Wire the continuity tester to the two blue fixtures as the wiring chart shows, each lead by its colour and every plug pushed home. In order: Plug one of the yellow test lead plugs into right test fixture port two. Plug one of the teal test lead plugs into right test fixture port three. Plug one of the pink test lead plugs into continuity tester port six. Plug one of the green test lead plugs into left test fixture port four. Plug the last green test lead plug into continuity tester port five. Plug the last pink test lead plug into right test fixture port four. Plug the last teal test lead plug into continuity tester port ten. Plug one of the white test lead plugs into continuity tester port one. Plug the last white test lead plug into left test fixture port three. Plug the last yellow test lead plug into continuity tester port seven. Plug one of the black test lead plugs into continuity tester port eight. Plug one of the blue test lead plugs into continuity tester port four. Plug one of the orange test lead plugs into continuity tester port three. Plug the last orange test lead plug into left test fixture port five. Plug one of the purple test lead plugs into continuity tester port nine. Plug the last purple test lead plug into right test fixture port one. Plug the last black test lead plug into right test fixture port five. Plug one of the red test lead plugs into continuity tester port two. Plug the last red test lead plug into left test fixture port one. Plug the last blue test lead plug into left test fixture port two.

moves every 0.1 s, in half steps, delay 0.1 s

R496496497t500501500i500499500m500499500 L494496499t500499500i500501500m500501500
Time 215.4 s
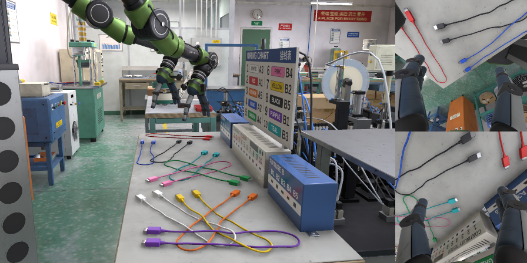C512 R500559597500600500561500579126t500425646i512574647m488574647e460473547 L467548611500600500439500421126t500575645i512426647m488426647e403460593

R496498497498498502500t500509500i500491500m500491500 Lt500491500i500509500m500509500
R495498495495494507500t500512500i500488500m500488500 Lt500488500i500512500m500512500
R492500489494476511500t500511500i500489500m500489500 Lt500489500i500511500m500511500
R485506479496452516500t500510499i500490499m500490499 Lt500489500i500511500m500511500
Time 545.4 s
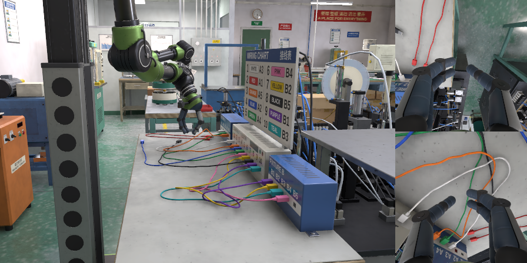C512 R492574589494600499411495546020t500481645i512518647m488518647e450499519 L483548685500600500488500599019t500519645i512482647m488482647e424500606

R437522654507478493500
R451524619503484492500
R466528580501490492500
R481522542
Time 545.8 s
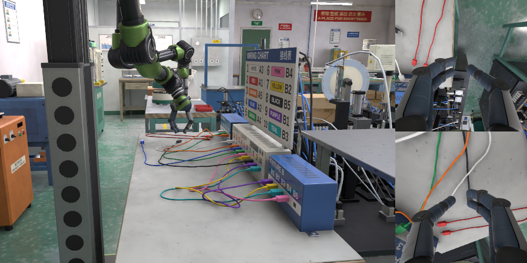C512 R482579614498600500406498534020t500481645i512518647m488518647e451492540 L483548685500600500488500599019t500519645i512482647m488482647e424500606

R490512519
R495504505
R498500500500500500500
hold
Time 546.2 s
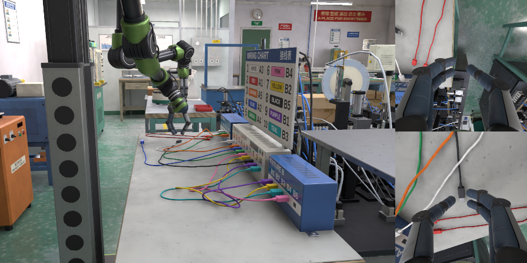C512 R480582619500600500405500532020t500481645i512518647m488518647e451489548 L483548685500600500488500599019t500519645i512482647m488482647e424500606

hold
hold
hold
R498498496 L498498496
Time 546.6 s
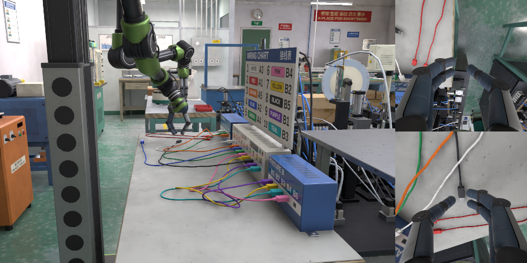C512 R480582619500600500405500532020t500481645i512518647m488518647e451489548 L483548685500600500488500599019t500519645i512482647m488482647e424500606

R499498494 L499496494
hold
hold
hold
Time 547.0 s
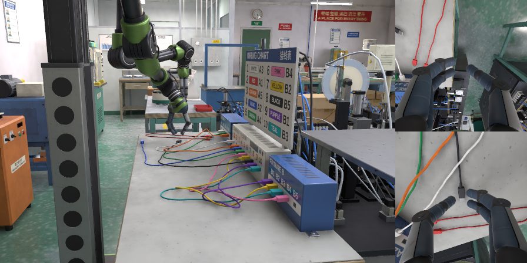C512 R480582619500600500405500532020t500481645i512518647m488518647e451489548 L483547685500600500488500599019t500519645i512482647m488482647e424500606

hold
R500518502t500496500i500503500m500503500
R500534504502502500500
R500546504i500503500m500503500
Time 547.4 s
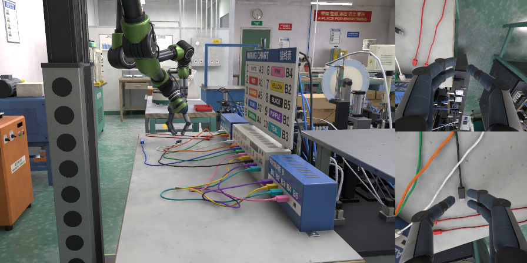C512 R480583619500600500405500532023t500479645i512519647m488519647e451489548 L483547684500600500488500599019t500519645i512482647m488482647e424500606

R498546500
R498538500
R498528498
R498516498
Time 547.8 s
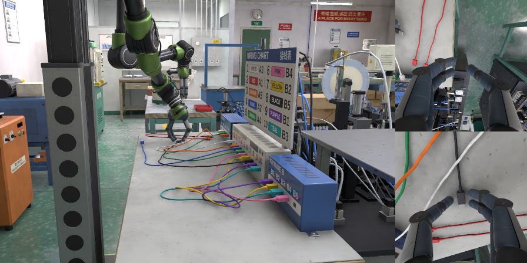C512 R480590620500600500406500533027t500477645i512521647m488521647e452484555 L483547685500600500488500599019t500519645i512482647m488482647e424500606

hold
R498502498500500500500
hold
hold
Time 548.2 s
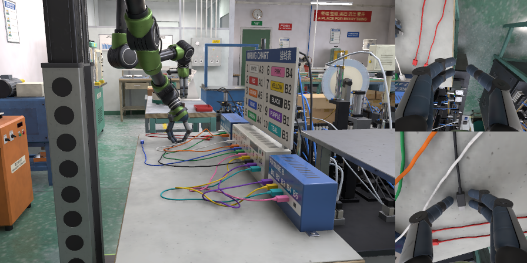C512 R480591620500600500406500533027t500477645i512521646m488521646e453482559 L483547684500600500488500599019t500519645i512482647m488482647e424500606

hold
R497500496t500503500i500496500m500496500
R497500494498498500500t500504500
Ri500496500m500495500
Rt500504500i500496500m500495500
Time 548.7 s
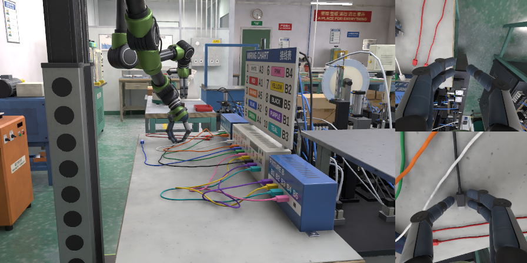C512 R480591620500600500406500533022t500480645i512518646m488518646e453482559 L483547685500600500488500599019t500519645i512482647m488482647e424500606

R498500496500498500500t500504500i500496500m500496500
Ri500496500m500496500
R498500496t500504500i500496500m500496500
Rt500499500i500495500m500496500
